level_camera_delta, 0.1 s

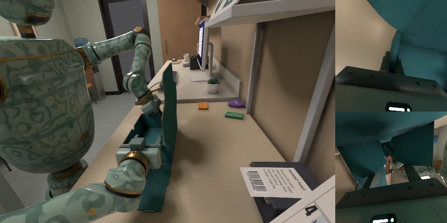R -87 289 434, 12 12 99, -99 0 12, 65. L -40 336 620, 50 86 -6, -14 1 -99, 10. Base. Camera 364, -4 42 91, 100 9 0

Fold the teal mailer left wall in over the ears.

R500510499499500500501 L502515501504499500498 B500500500
